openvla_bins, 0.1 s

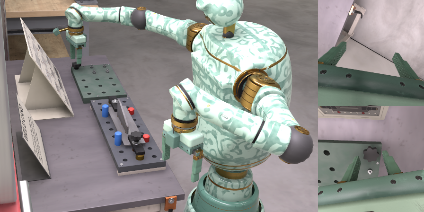R -371 -211 2254, -7 88 47, -54 -43 72, 53. L 57 161 1352, -6 88 47, 62 40 -68, 110. Base. Camera 965, 6 -88 -47

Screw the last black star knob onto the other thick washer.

128 133 131 128 128 128 122 128 128 128 128 128 128 255 128 128 128
